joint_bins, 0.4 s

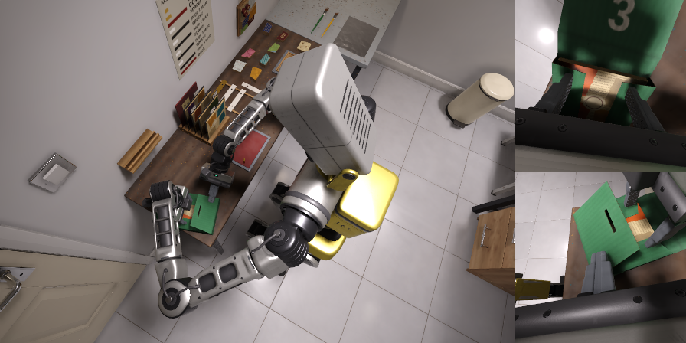R joints 67 9 -90 94 -94 45 -27, 332 177 62, -17 69 -71, 97 24 0, 0. L joints 56 56 -67 105 -102 93 69, 391 260 32, -14 -4 -99, 40 -92 -2, 76. Torso joints 393. Base. Camera 108 340 981, 14 -35 -93, -85 -53 7

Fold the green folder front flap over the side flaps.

123 126 126 120 128 125 120 0 128 128 128 128 128 128 128 175 128 128 128 128
